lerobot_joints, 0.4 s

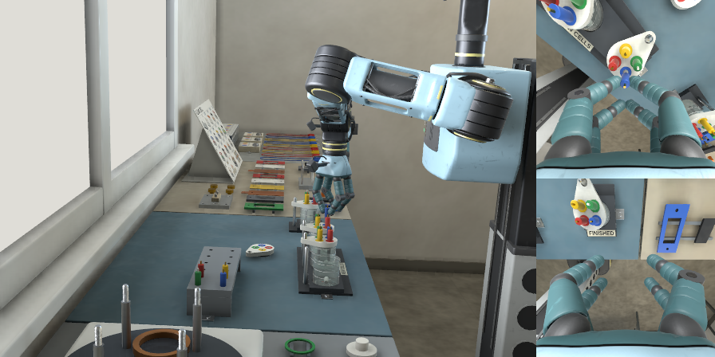R joints 110 100 -110 135 -93 92 -59, 320 -356 971, 0 0 -100, 9 -100 0, 55, tips 18 -35 131, 19 35 131, -19 36 131, -19 -35 131. L joints 103 -5 -111 97 -77 68 57, 325 -94 917, -2 2 -100, 76 -65 -3, 7, tips 19 11 131, 19 -12 131, -19 -7 129, -19 7 129. Torso joints 713. Base. Camera 325 1374 1313, 11 -97 -22, -99 -12 3
{"right_j1.pos": 109.7, "right_j2.pos": 99.6, "right_j3.pos": -110.3, "right_j4.pos": 135.2, "right_j5.pos": -93.0, "right_j6.pos": 91.6, "right_j7.pos": -59.3, "right_grip.pos": 49, "right_thumb_x.pos": 18.2, "right_thumb_y.pos": -35.4, "right_thumb_z.pos": 131.2, "right_index_x.pos": 18.6, "right_index_y.pos": 35.4, "right_index_z.pos": 130.6, "right_middle_x.pos": -18.6, "right_middle_y.pos": 35.7, "right_middle_z.pos": 131.0, "right_ring_x.pos": -18.6, "right_ring_y.pos": -35.3, "right_ring_z.pos": 130.9, "left_j1.pos": 103.4, "left_j2.pos": -5.2, "left_j3.pos": -111.4, "left_j4.pos": 97.1, "left_j5.pos": -77.3, "left_j6.pos": 67.6, "left_j7.pos": 56.5, "left_grip.pos": 7, "left_thumb_x.pos": 18.6, "left_thumb_y.pos": 11.0, "left_thumb_z.pos": 131.1, "left_index_x.pos": 18.6, "left_index_y.pos": -12.5, "left_index_z.pos": 131.3, "left_middle_x.pos": -18.6, "left_middle_y.pos": -6.8, "left_middle_z.pos": 128.9, "left_ring_x.pos": -18.6, "left_ring_y.pos": 6.7, "left_ring_z.pos": 128.9, "t1.pos": 713.1, "forward.pos": 0.0, "left.pos": 0.0, "turn_left.pos": 0.0}

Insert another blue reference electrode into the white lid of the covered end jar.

{"right_j1.pos": 109.7, "right_j2.pos": 99.6, "right_j3.pos": -110.3, "right_j4.pos": 135.2, "right_j5.pos": -93.0, "right_j6.pos": 91.6, "right_j7.pos": -59.3, "right_grip.pos": 49, "right_thumb_x.pos": 18.2, "right_thumb_y.pos": -35.4, "right_thumb_z.pos": 131.2, "right_index_x.pos": 18.6, "right_index_y.pos": 35.7, "right_index_z.pos": 130.7, "right_middle_x.pos": -18.6, "right_middle_y.pos": 36.0, "right_middle_z.pos": 131.0, "right_ring_x.pos": -18.6, "right_ring_y.pos": -35.6, "right_ring_z.pos": 130.9, "left_j1.pos": 101.7, "left_j2.pos": -6.0, "left_j3.pos": -113.3, "left_j4.pos": 96.4, "left_j5.pos": -79.0, "left_j6.pos": 65.8, "left_j7.pos": 57.0, "left_grip.pos": 0, "left_thumb_x.pos": 18.6, "left_thumb_y.pos": 11.1, "left_thumb_z.pos": 131.1, "left_index_x.pos": 18.6, "left_index_y.pos": -12.0, "left_index_z.pos": 130.8, "left_middle_x.pos": -18.6, "left_middle_y.pos": -6.8, "left_middle_z.pos": 128.9, "left_ring_x.pos": -18.6, "left_ring_y.pos": 6.7, "left_ring_z.pos": 128.9, "t1.pos": 713.2, "forward.pos": 0.0, "left.pos": 0.0, "turn_left.pos": 0.0}
